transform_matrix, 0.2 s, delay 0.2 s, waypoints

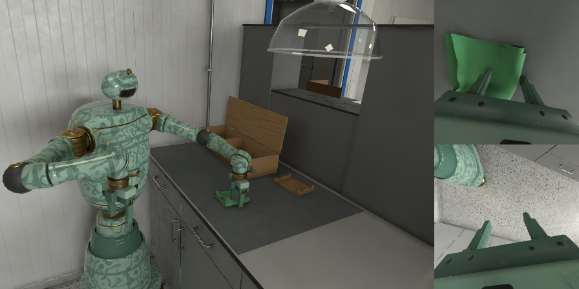R 424 -342 1040, -1 0 -100, 100 -1 -1, 68. L 626 173 915, -2 2 -100, 82 -57 -3, 62. Base. Camera 1119 -977 1644, -44 83 -34, 87 48 5
right matrix: 0.009 1.000 -0.006 0.424 1.000 -0.009 0.002 -0.342 0.002 -0.006 -1.000 1.040; gripper: 0.068
left matrix: 0.569 0.822 -0.024 0.626 0.822 -0.569 0.020 0.173 0.002 -0.031 -1.000 0.915; gripper: 0.062
base: 0.000 0.000 0.000

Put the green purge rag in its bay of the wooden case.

right matrix: 0.008 1.000 -0.007 0.425 1.000 -0.008 0.006 -0.342 0.005 -0.007 -1.000 1.040
left matrix: 0.564 0.826 -0.031 0.625 0.826 -0.563 0.014 0.174 -0.006 -0.034 -0.999 0.912; gripper: 0.055
